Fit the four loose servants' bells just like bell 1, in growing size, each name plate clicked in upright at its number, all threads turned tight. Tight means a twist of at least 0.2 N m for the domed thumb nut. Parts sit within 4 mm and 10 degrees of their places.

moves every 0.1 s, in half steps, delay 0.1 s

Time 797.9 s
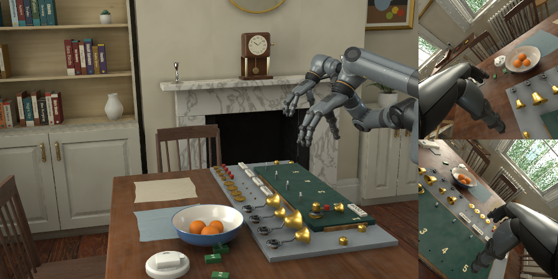C514 R593581682500600500407500464096t517487622i529606624m506607625r482607621e672598715 L577575547499600500593501536096t517513622i529394623m506393625r482393621e666550497

hold
R500496500 L500496500
R500484500e500484500 L500484500e500484500
R500470500e502470499 L500470500e500468500
R502458499e500458500 L502458499e500458500
R502450499e496454501 L502450499e501456502
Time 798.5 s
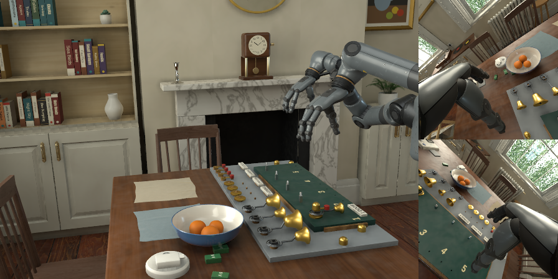C514 R593576682500600500407500464096t517487622i529606624m506607625r482607621e672595715 L577571547499600500593501536096t517513622i529394623m506393625r482393621e666546498

R500450500e494454502 L500450500e501456502
R500456500e498460501 L500456500e500460500
R500460500e500460500 L500460500e500462500
R500462500e502462499 L500462500e500462500
R502464499e502462499 L500464500e500462500
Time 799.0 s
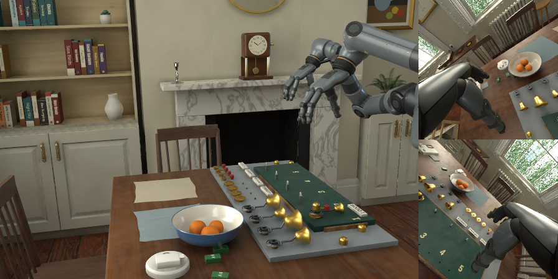C514 R593563682500600500407500464096t517487622i529606624m506607625r482607621e671583715 L577558547499600500593501536096t517513622i529394623m506393625r482393621e666534498

R502462499e500462500 L500462500e500462500
R500462500e500462500 L502462499e500462500
R500464500e500462500 L500464500e499462498
R500466500e502464499 L500466500e499462498
R500474500e506470498 L500474500e501466496
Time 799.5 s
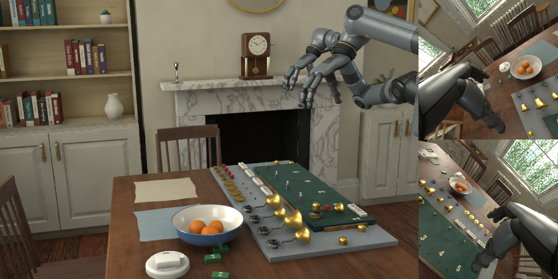C514 R593553682500600500407500464096t517487622i529606624m506607625r482607621e671572715 L577548547499600500593501536096t517513622i529394623m506393625r482393621e666524498

R500486500 L502486499
hold
hold
L498498499
hold
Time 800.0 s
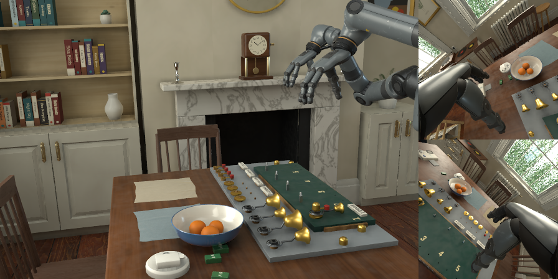C514 R593550682500600500407500464096t517487622i529606624m506607625r482607621e672568715 L577545547499600500593501536096t517513622i529394623m506393625r482393621e666519497

hold
R502500499 B502500493
B507500478
L499500502 B512500460
R497502503 L495502505 B516499445
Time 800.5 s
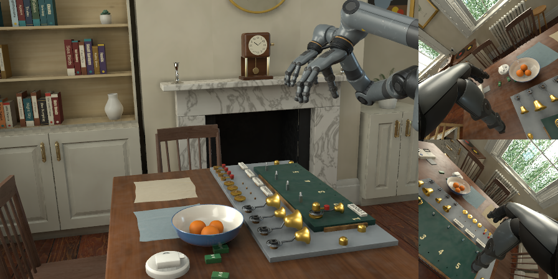C514 R596550686500600501405500468096t517487622i529606623m506607625r482607621e674568715 L574545551499600500595501532096t517513622i529394623m506393625r482393621e662519498

R498502507 B519499436
L497500505 B520499434
L501498502 B519499439
B517499447
B513499460
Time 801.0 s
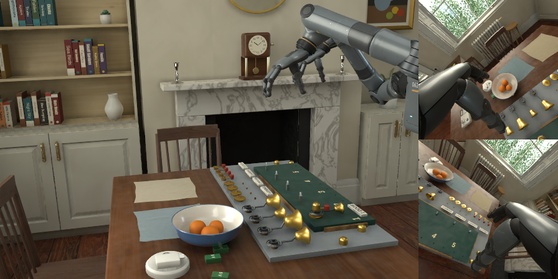C514 R609551711500600500400500491096t517487622i529606623m506607625r482607621e692568720 L556545585499600500600501509096t517513622i529394623m506393625r482393621e631519512

R499498496 B508500476
L503498495
R501498496 L504498493
hold
hold
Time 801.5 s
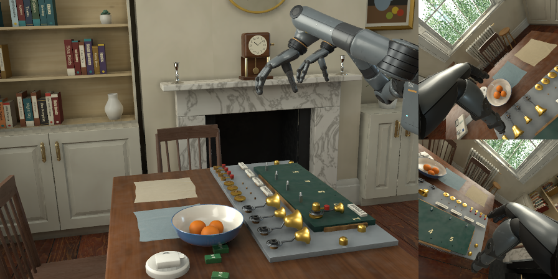C514 R613550716500600500400500497096t517487622i529606623m506607625r482607621e698568721 L553545594499600500600501503096t517513622i529394623m506393625r482393621e620519518

hold
hold
hold
hold
hold
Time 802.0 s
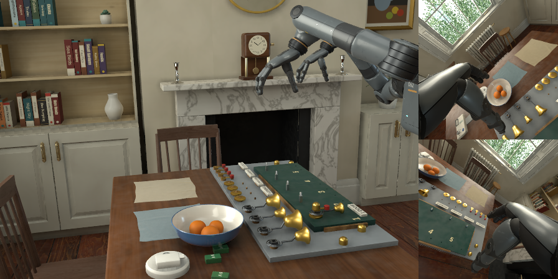C514 R613551716500600500400500497096t517487622i529606623m506607625r482607621e698568721 L553545593499600500600501504096t517513622i529394623m506393625r482393621e621519518

hold
hold
Rr500495501
Rr502473499
Rr505441478
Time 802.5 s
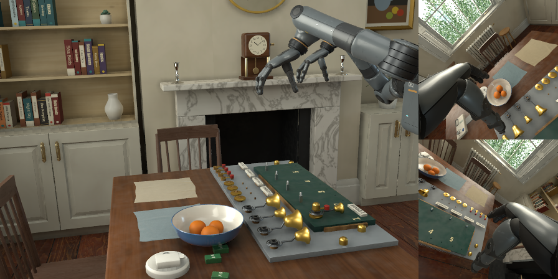C514 R613550716500600500400500497096t517487622i529606623m506607625r482604622e698568721 L553545594499600500600501503096t517513622i529394623m506393625r482393621e621519518

Rr504441453
Rr502464448
hold
Rr500499490
Rr500500497
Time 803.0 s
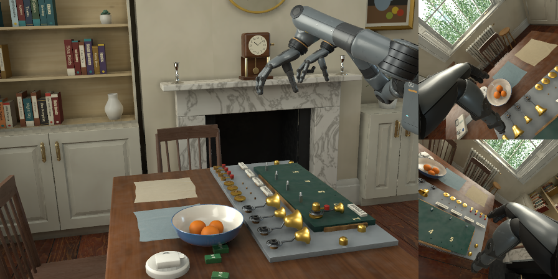C514 R613550716500600501400500497096t517487622i529606623m506607625r487540568e698568721 L553545594499600500600501503096t517513622i529394623m506393625r482393621e621519518

R494508500t500504501i500496501m500496500
R479528497500498500500t500510502i499491501m500490500
R462552496500496500500t500511502i499489501m500488500
R445572494500496500500t500512501i499488500m500488500
R436582492500496500500t500511500i499488500m500488500
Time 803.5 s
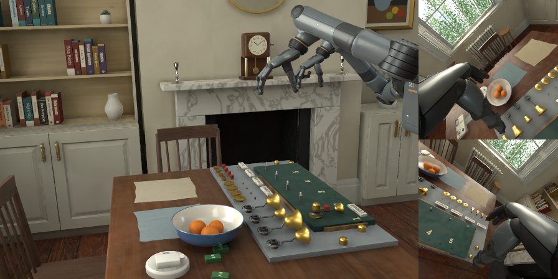C514 R607559716500600500400500495082t517497624i528595625m506596625r487540567e698569721 L554545593499600500600501503096t517513622i529394623m506393625r482393621e621519518

R434586492500496500500t500509500i499489500m500488500
R432588493501496502500t500510500i499488500m500488500
R432588493501496502500t500511500i499488500m500488500e486496504
R433586491501496502500t500510500i499488500m500488500
R433586491501496502500t500509500i500495500m500489500
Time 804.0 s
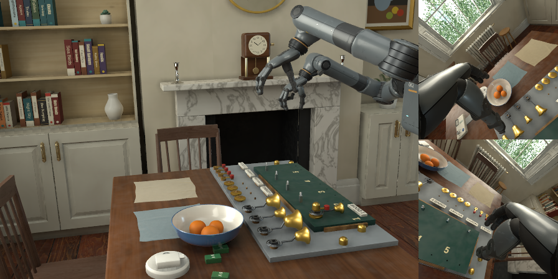C514 R588583714501600500400501491048t517513624i526577625m506578625r487540567e695570721 L553545593499600500600501503096t517513622i529394623m506393625r482393621e621519518

R432586491501496502500t500509500i499494500m500495500
R432586493501496502500t500500499i500497500
R432586493501496502500t501512497i499490498m500493498r500500498
R432586491501496504500t500503500i500499500m500498500r500500499
R432586491501496504500t500509499i500496499m500496499
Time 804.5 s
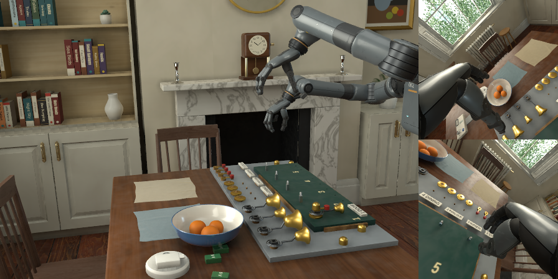C514 R570606712501600501401501487026t517524623i525566624m506568624r487540566e684570721 L553545593499600500600501503096t517513622i529394623m506393625r482393621e621519518

R432588491499496502500t499497501i500503501m500502501r500500501
R431586489499496502500t499499500
R433586489501496502500
R435588490m500501500
R438588491501496502500
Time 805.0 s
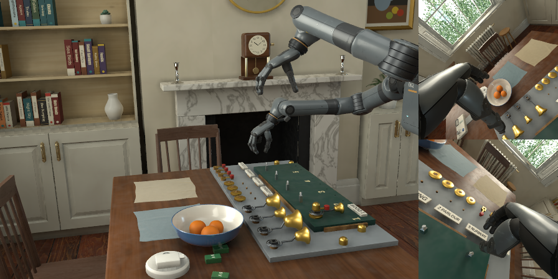C514 R552631710501600500401501483027t517525623i525568625m506568625r487540567e666580715 L553545594499600500600501503096t517513622i529394623m506393625r482393621e621519518

R444580492501496502500
R461562494501496502500
R478542495
R491520498501498502500
hold
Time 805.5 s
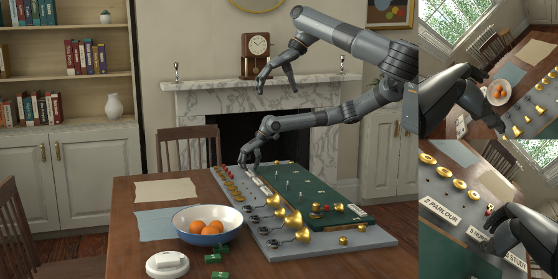C514 R541648708500600500402501480027t516525623i525569625m506569624r487540567e652587704 L553545593499600500600501503096t517513622i529394623m506393625r482393621e621519518

R500498500
hold
hold
R501508502
R501516502502502499500
R501520502
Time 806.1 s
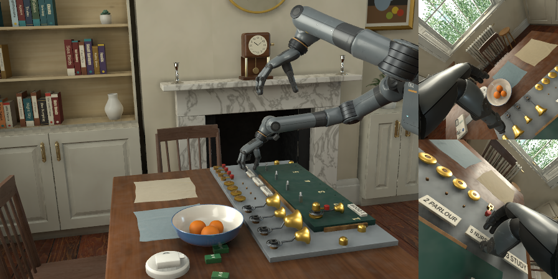C514 R541649709500600501402500480027t516525623i525569625m506569624r487540567e652587704 L553545593499600500600501503096t517513622i529394623m506393625r482393621e621519518

R500516500
R500512500
R500510500
hold
hold
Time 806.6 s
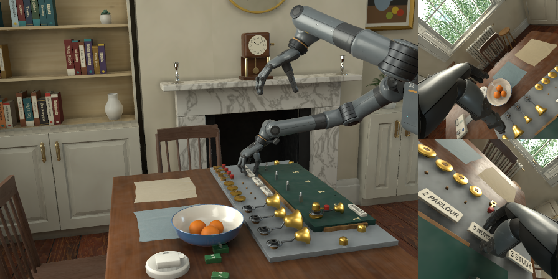C514 R541653709500600501402500481027t516525623i525569625m506569624r487540567e651589702 L553545593499600500600501503096t517513622i529394623m506393625r482393621e621519518

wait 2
Rt500502500i500496500m500497500
Rt500504500i499494500m500495500
hold
Rt500501501i500496500m500495500
Rt501502499i500497499m500499499
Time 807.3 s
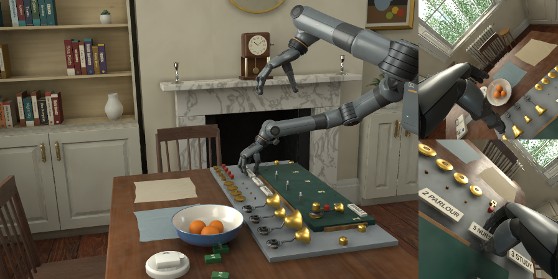C514 R541653709500600501402500481022t516527623i525565625m506565625r487540567e651589702 L553545593499600500600501503096t517513622i529394623m506393625r482393621e621519518

Rt501509498i500495498m500497498r500500498
Rt502515496i499493498m500495498r500500497
Rt502516496i499492498m500494498
R500498500r500500497
R502488499i499491497m500493497r500500497
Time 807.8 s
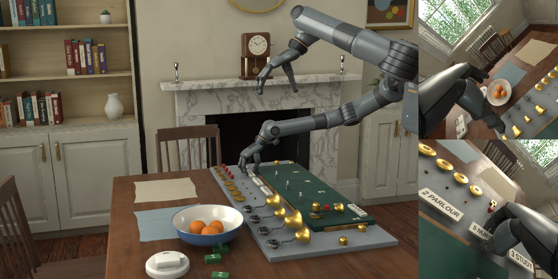C514 R541653709500600501402500481019t517528623i525564625m506564624r487540564e651589702 L553545593499600500600501503096t517513622i529394623m506393625r482393621e621519518

R502474499
R504458501m500493498r500500497
R516446504
R544442509
R572446514t501515496r500501498
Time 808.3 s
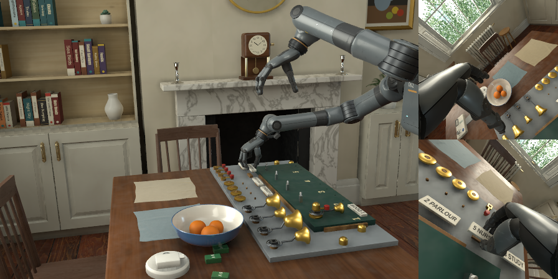C514 R542645709500600502402500481019t517528623i525563625m506564624r487540560e654586706 L553545593499600500600501503096t517513622i529394623m506393625r482393621e621519518

R591464517
R602482519
R605496520r500501498
R605504520
R602510519 L499500498
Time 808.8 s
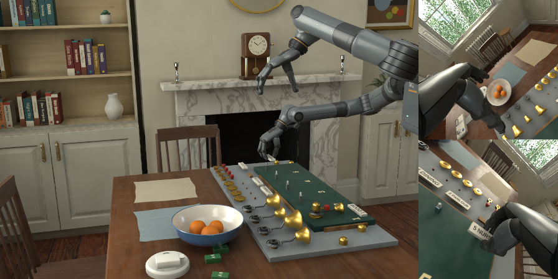C514 R567637714500600502402500481019t516528623i525563625m506564625r487541558e679580717 L553545594499600500600501503096t517513622i529394623m506393625r482393621e621519518

R602514519
R600522519
R592528519
R566532514
R537534509
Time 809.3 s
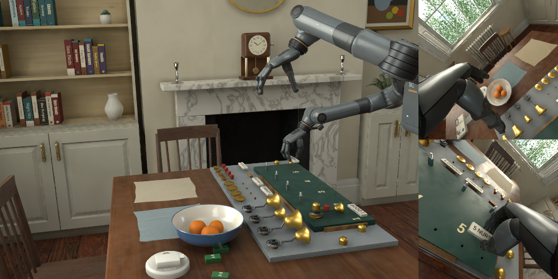C514 R594641719500600501402500480019t516528623i525563625m506564625r487542556e704574718 L553545593499600500600501503096t517513622i529394623m506393625r482393621e621520518

R515522502
hold
R500500500 L500500500
hold
R500500500
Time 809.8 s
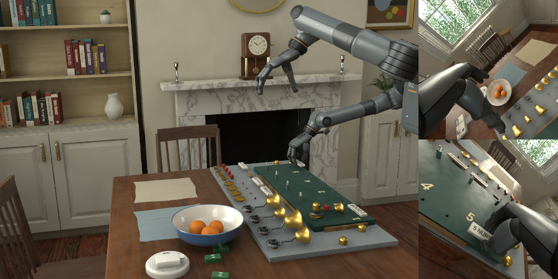C514 R599646720500600501402500480019t516528623i525563625m506564625r487542556e708575717 L553545593499600500600501503096t517513622i529394623m506393625r482393621e621519518

R499508498500502500500
R498516499500504500500
R498518499
R500514500
Rt503516496r500501500
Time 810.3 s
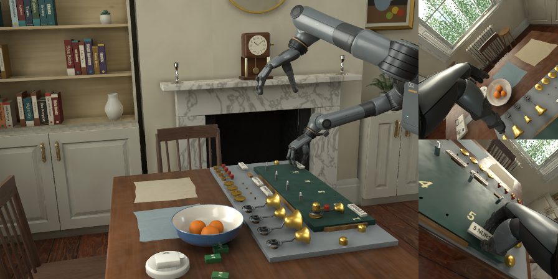C514 R598649719500600501402500482019t516528623i525563625m506564625r487542556e707577716 L553545593499600500600501503096t517513622i529394623m506393625r482393621e621519518

hold
hold
Rt501508498i500496499m500497499
Rt499500500i500499500m500499500r500499500
Rt500499500i500501500m500501500
